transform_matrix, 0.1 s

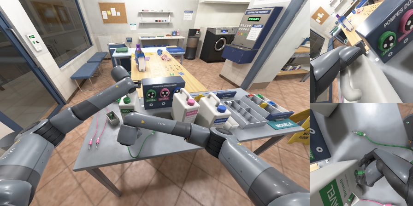R 528 159 956, 81 50 -30, -5 -45 -89, 28, tips 16 22 123, 26 70 125, 6 63 109, -13 40 67. L 697 179 1057, 0 0 -100, -100 -7 0, 0, tips 58 -90 67, 27 -87 125, 6 -88 125, -16 -89 121. Base. Camera 136 4 1460, 77 3 -63, 4 -100 0
right matrix: 0.583 -0.051 0.811 0.528 -0.736 -0.454 0.501 0.159 0.343 -0.889 -0.303 0.956; gripper: 0.028; thumb: 0.016 0.022 0.123; index: 0.026 0.070 0.125; middle: 0.006 0.063 0.109; ring: -0.013 0.040 0.067
left matrix: 0.070 -0.998 0.001 0.697 -0.998 -0.070 -0.004 0.179 0.004 -0.001 -1.000 1.057; gripper: 0.000; thumb: 0.058 -0.090 0.067; index: 0.027 -0.087 0.125; middle: 0.006 -0.088 0.125; ring: -0.016 -0.089 0.121
base: 0.000 0.000 0.000

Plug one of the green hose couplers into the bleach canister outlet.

right matrix: 0.583 -0.051 0.811 0.529 -0.736 -0.454 0.501 0.160 0.343 -0.889 -0.303 0.955; gripper: 0.029; thumb: 0.017 0.022 0.123; middle: 0.006 0.066 0.114; ring: -0.013 0.040 0.066
left thumb: 0.058 -0.090 0.068; index: 0.028 -0.088 0.125; ring: -0.017 -0.089 0.121
base: 0.000 0.000 0.001
